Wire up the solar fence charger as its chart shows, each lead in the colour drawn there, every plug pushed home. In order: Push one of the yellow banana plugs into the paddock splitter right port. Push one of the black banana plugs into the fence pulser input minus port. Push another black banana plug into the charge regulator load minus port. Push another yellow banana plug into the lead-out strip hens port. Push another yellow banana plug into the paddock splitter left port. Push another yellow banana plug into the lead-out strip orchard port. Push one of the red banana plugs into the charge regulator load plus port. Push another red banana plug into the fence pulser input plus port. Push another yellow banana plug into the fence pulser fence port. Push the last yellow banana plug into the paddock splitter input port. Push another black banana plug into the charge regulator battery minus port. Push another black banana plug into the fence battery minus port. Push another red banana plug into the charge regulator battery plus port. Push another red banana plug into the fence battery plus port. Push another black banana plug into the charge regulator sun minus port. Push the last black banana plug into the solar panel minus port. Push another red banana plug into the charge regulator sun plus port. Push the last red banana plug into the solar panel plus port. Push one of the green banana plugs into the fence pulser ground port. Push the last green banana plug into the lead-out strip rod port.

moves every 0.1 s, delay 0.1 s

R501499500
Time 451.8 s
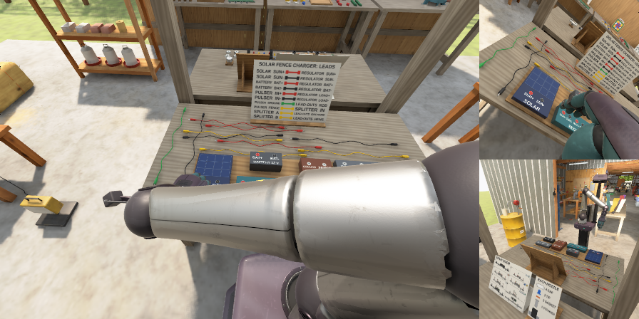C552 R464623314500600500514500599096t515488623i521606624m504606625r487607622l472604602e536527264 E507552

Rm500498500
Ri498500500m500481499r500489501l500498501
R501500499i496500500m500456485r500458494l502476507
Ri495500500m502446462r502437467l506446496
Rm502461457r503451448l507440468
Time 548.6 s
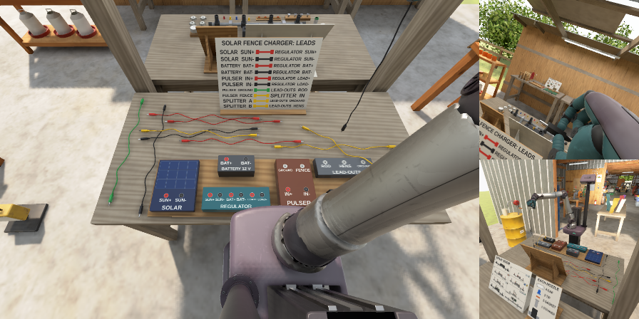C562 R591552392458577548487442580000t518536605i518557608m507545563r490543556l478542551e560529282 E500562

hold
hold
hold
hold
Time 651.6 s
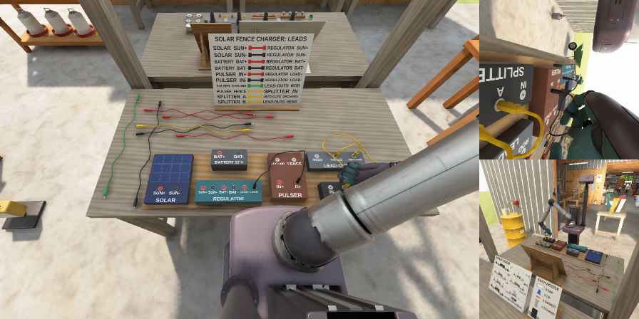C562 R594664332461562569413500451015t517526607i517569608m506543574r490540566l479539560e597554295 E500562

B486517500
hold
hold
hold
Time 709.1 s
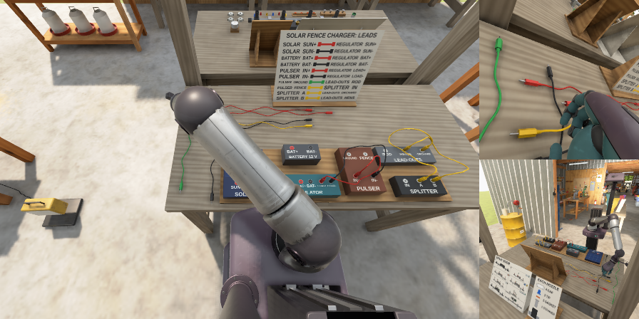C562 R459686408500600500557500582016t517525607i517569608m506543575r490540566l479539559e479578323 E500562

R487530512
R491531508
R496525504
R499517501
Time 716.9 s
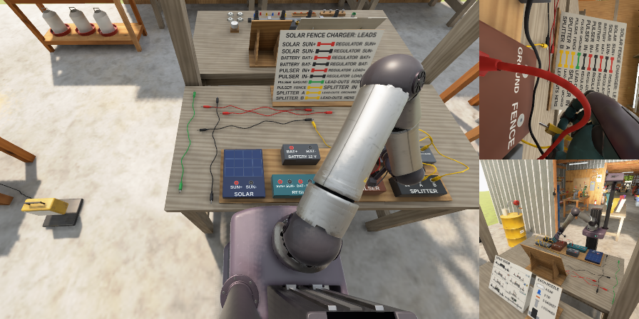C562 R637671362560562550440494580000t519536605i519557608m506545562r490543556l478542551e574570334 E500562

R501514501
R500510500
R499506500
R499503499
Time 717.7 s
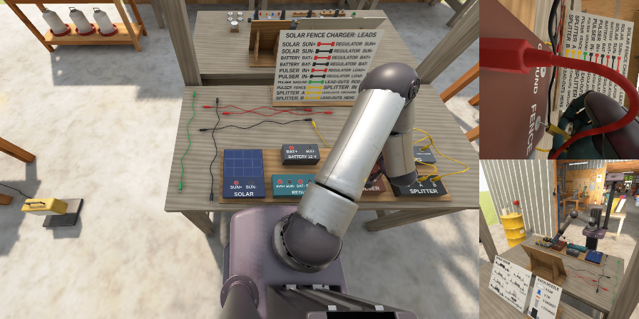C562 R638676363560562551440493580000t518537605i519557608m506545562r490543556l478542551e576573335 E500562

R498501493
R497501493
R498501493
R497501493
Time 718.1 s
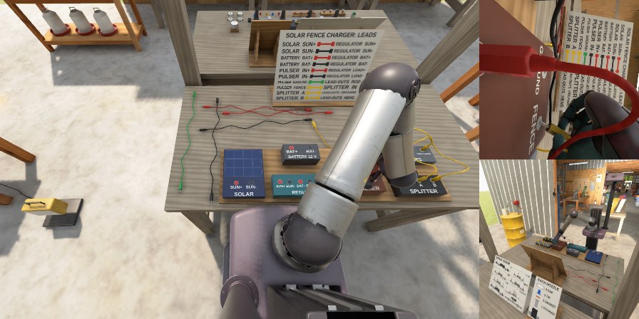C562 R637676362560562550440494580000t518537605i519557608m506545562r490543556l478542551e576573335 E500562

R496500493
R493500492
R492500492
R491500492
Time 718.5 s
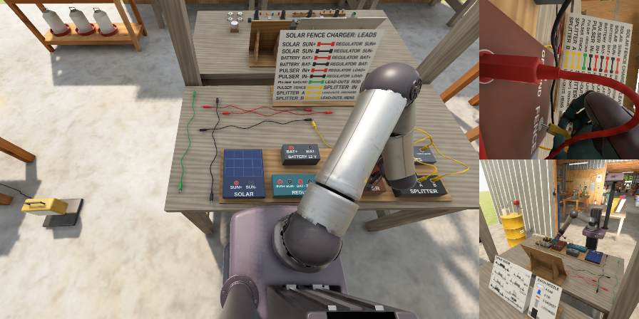C562 R636676360560562551440493580000t517537605i518557608m506545562r490543556l478542551e576573334 E500562

R490501492
R490502492t505523484i506476482
hold
R495502495
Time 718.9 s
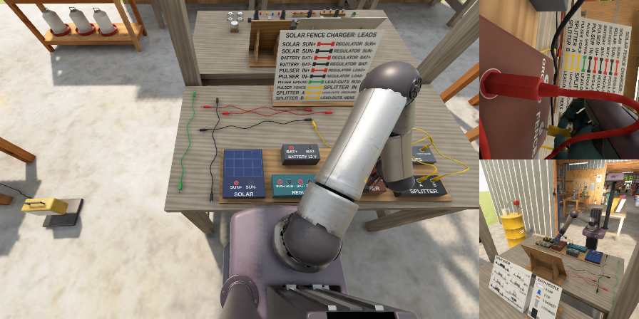C562 R634676359560561551440493580000t515537606i518557608m506545562r490543556l478542551e575572334 E500562

hold
hold
R495502494
R494503493
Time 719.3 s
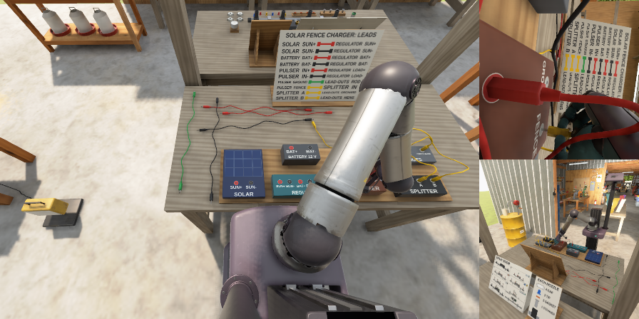C562 R633676359560561551440493579000t515537606i518557608m506545562r490543556l478542551e575572334 E500562

R496504494
R499505496
R500507496
R500507496
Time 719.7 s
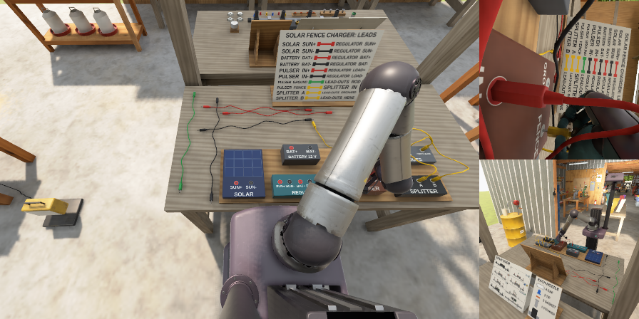C562 R633677358560561551440493579000t515537606i518557608m506545562r490543556l478542551e576573334 E500562

R500508495
R500509495
R499509495
R500508495
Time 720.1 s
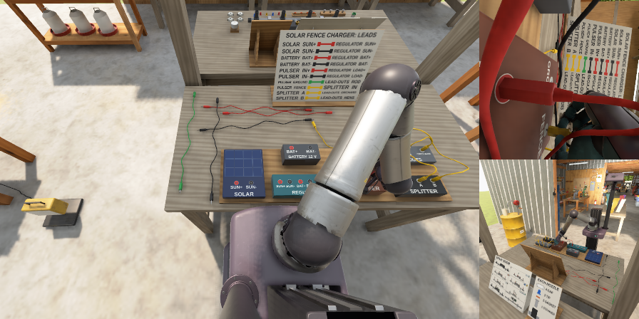C562 R634678358560561551440493579000t515537606i518557608m506545562r490543556l478542551e577574335 E500562

R499506495
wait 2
R500504495t505521486i505477484m500500501l500500501
R500503496t504510495i503489493m500499505r500499504l500500503
R500501496t503495500i500504498m500497508r500496506l501498507
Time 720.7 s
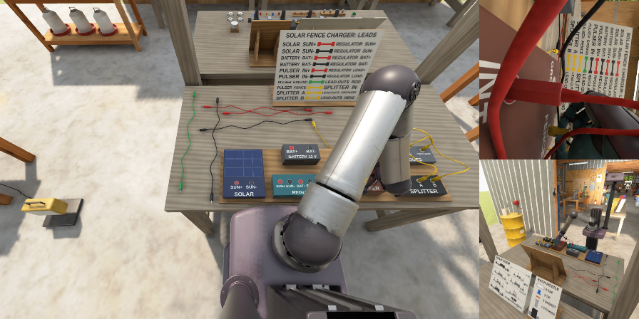C562 R634678358560561551440493579000t515537605i519558608m506545563r490543556l478542551e577574335 E500562

R500500496t502490502i498509499m500499507r500498505l501498504
R501499497t501488503i495509499m500500508r500499504l500499502
R501497499t500492501i497507500m500501507r500500504l500500502
Rt500498499i499502500r500500504
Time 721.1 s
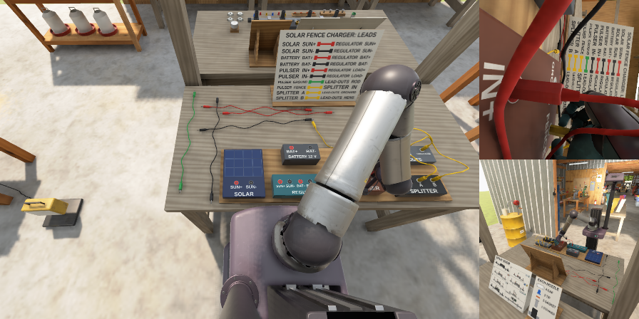C562 R634678357560562550440493580013t517527607i518567607m507543572r490540563l478540556e577574335 E500562

Ri500499500m499501505r500500505
Rr500501505l500500501
hold
hold
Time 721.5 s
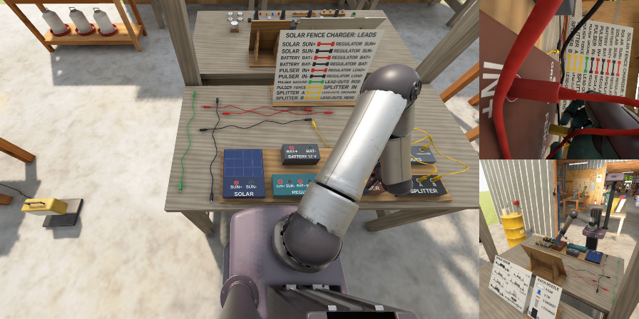C562 R634678357560562551440493580014t517527606i517568608m506543575r490540568l478540558e577574335 E500562

Rm500501502l501499501
R498497500t500501500i500499500m500501500r500500498
R493491497t500504499i501496499m500500498r500500497l500500499
R489481494t500507498i501493497m500500497r500500497l500500497e487485498
R488470492t500499500i500500501m501500500l500500501
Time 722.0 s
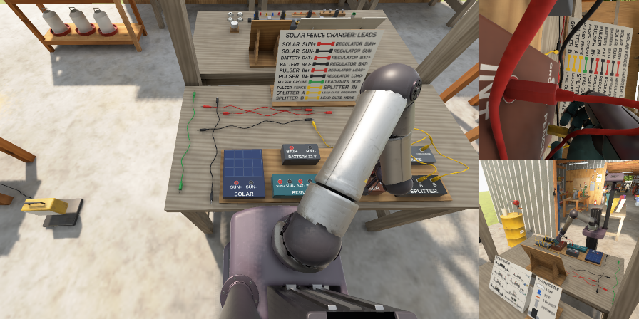C562 R632677357560562551440493580010t517529606i518565607m506543574r490540567l479539558e575572334 E500562

R489455494499505502500t500497501i499503501m500500501l500500502
R490440500497513505500
R485439512494522508500
R474452528493528511500
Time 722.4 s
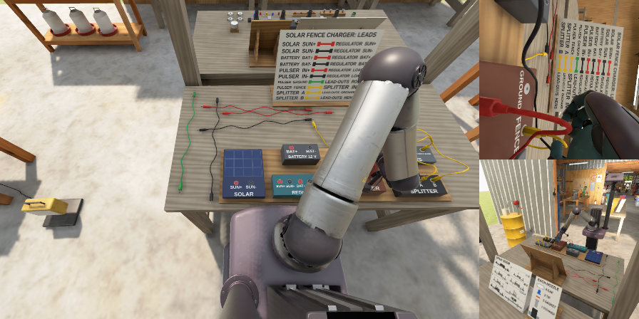C562 R629661356562565544447493584012t517528606i517567607m506543574r490540566l478539560e561554328 E500562

R466469539493533514500
R463482543494537516500
R464490542496539518500
R466494540498540518500
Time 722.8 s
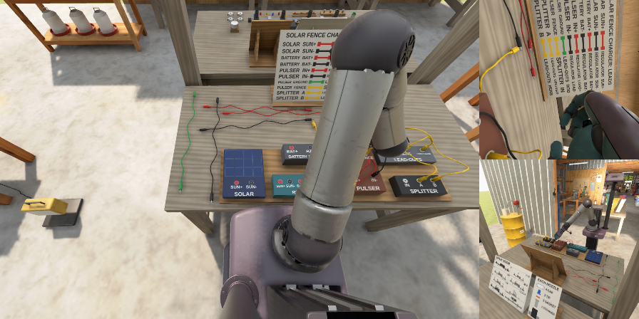C562 R620651367562577514483495598013t517527606i517567607m506543574r490540566l478539560e539542320 E500562

R469497538500540519500
R471500536502540519500
R472504534504540518500
R472508533506540517500
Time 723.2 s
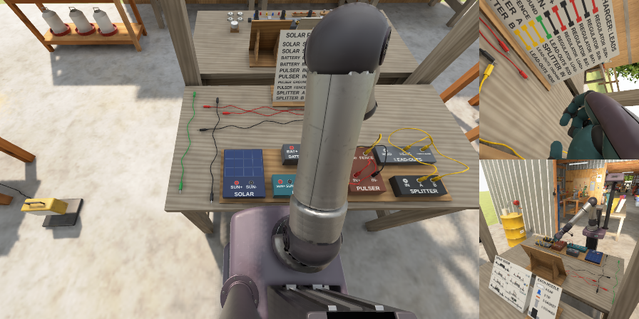C562 R609651379543590490531496595013t517527606i517567607m506543574r490540566l478539560e532542320 E500562

R473514532508540516500
R475520530510540516500
R478532527512540514500
R481546522513540513500
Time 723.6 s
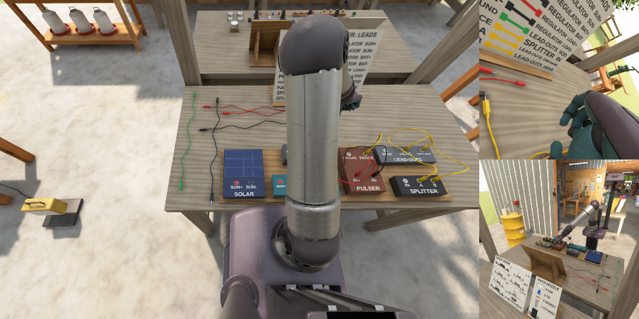C562 R599656390518597484572498570013t517527606i517567607m506543574r490540566l478539560e524551329 E500562

R486556515513537510500
R492561508512531507500e486551533
R498553502510524505500e491544526
R500541499507516503500e495533518
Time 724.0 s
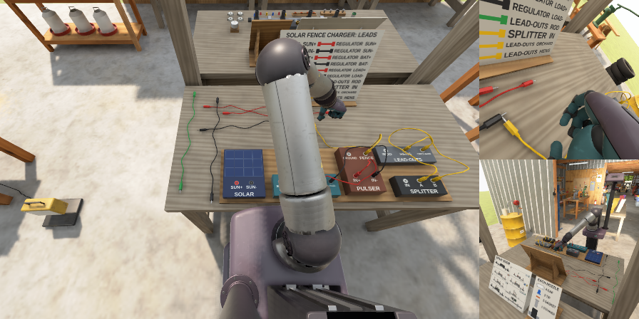C562 R594675396502600494594500534013t517527606i517567607m506543574r490540566l478539560e518568340 E500562

R501524498505509501500
R501512498
hold
hold
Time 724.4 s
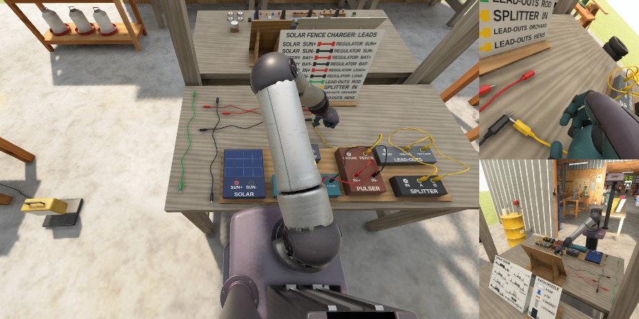C562 R594683396500600500597500524013t517527606i517567607m506543574r490540566l478539560e517573343 E500562

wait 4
R501500499
hold
hold
R500502504500501501500
R499506509
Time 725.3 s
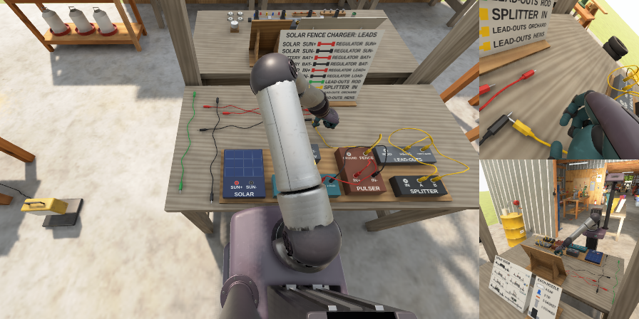C562 R594684396501600500597500524013t517527606i517567607m506543574r490540566l478539560e517574343 E500562

R497514517500503501500
R496523522500505500500
R496530521
R498532514500503500500
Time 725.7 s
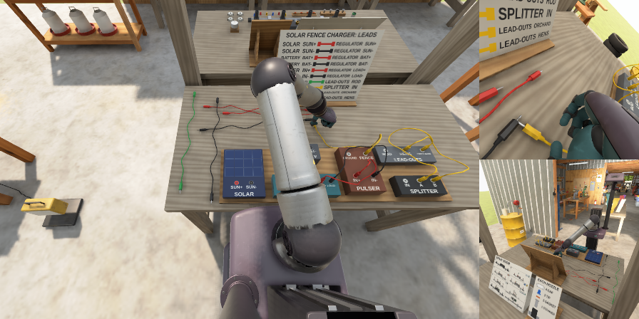C562 R593689402500600500598500520013t517527606i517567607m506543574r490540566l478539560e517582347 E500562

R499526507
R500518502
R500509500
hold
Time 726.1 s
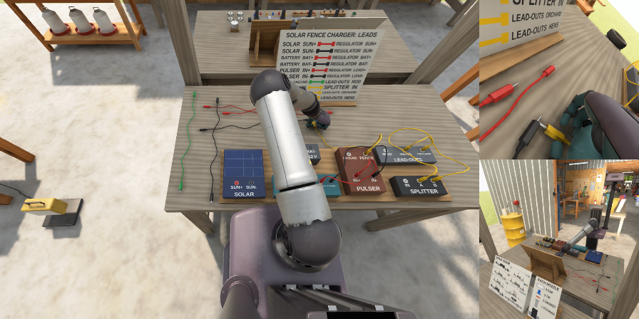C562 R592698405500600500598500518013t517527606i517567607m506543574r490540566l478539560e518589349 E500562

hold
Rt500505500i500496501
R500501499
Ri500496501
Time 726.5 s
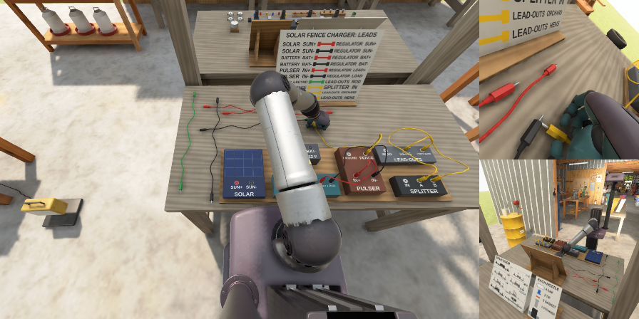C562 R593698405500600500598500518008t517531606i518564607m506543574r490540566l478539560e518589349 E500562

Ri500496500
Rt500501500i500496500
Rt500501500i500496500
Rt500502500i500496501
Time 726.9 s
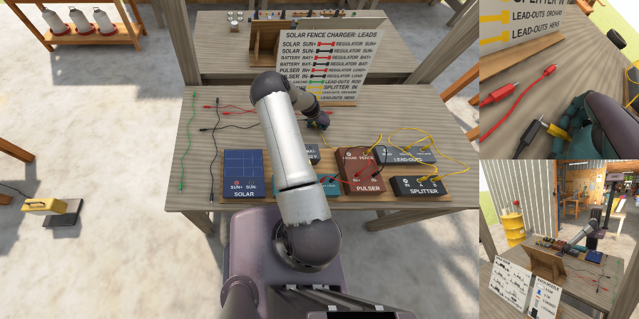C562 R593698405500600500598500518004t517533606i518561607m506543574r490540566l478539560e518589349 E500562

Rt500503500i500496501
Rt500499500i500500501
Rt501508495i501492495m500501499r500500499l501500499
Rt503518489i504484489m500500497r500500497l501500497
Rt504523485i505479485m500500497
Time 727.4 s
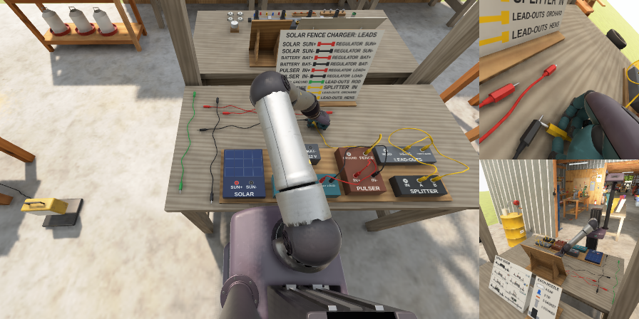C562 R593698405500600500598500518001t517535605i518559606m506543573r490540565l479539559e518589349 E500562

Rt503521487i504480487m500500497r500500497l501500497
R500495499t503522487i505479487m500500497r500500497
R500488499m500500497l500500498
R500477499t503521487i505479485m500500497r500500497l500500498
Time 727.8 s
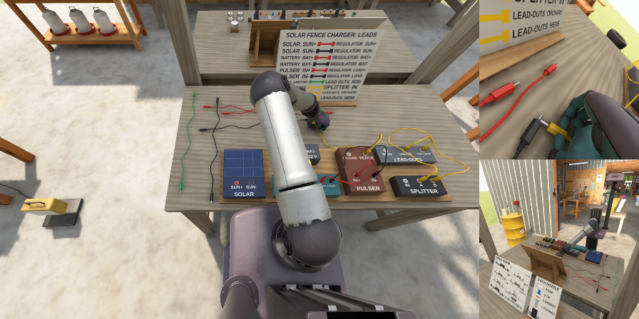C562 R592698405500600500598500518000t518537605i518558607m506543569r490540561l479539556e518588349 E500562

R501470498m500500497l500500498
R501470499i505479484m500500497r500501497l500501498
R501476499
R500485499m500501498l500501498
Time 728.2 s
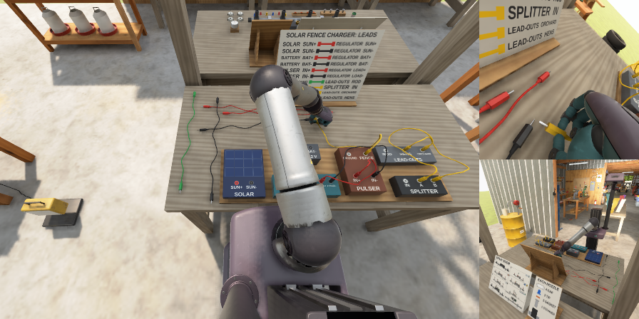C562 R593689405500600500598500518000t518537605i518558608m506543565r490541558l479540553e517581347 E500562

Rr499501499
hold
hold
R505492495i505479483m500501499r500501499l500501499
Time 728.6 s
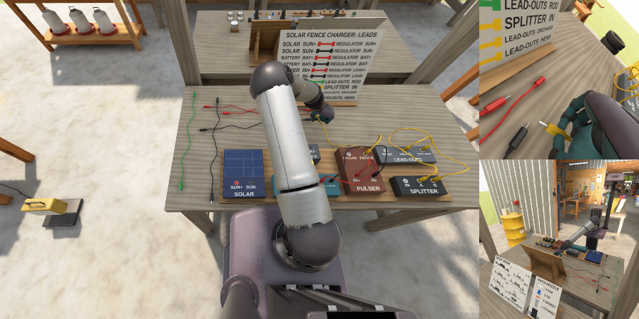C562 R592686405500600500598500518000t518537605i518558608m506544564r490542557l478541551e517580346 E500562

R510483490
R520466481
R528453473
R536444466
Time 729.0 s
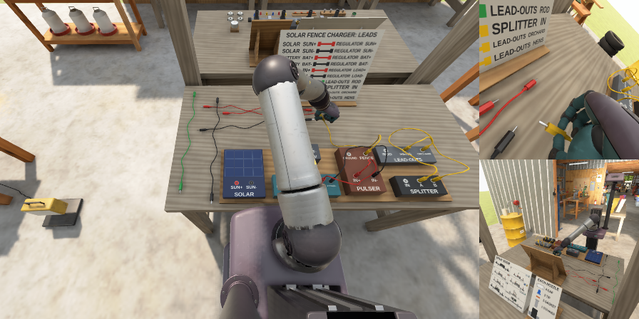C562 R598677400500600500598500518000t518537605i518558608m506545563r490542556l478542551e520572343 E500562

R541443460499498500500
R545447456495493499500
R549453453491486498500
R552462450486478495500
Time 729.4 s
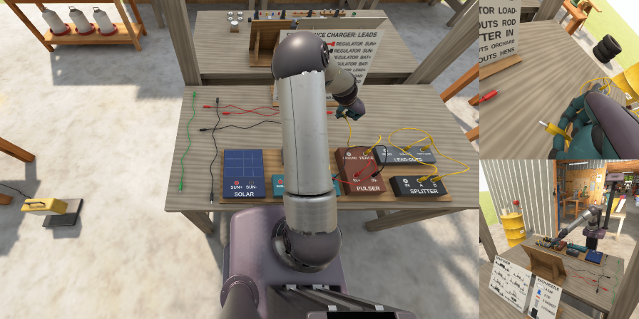C562 R612659386501600495597500525000t518537605i518558608m506545563r490542556l478542551e529555333 E500562

R553471449483472493500
R550481450481467490500
R548489452481465487500
R544496455481463484500
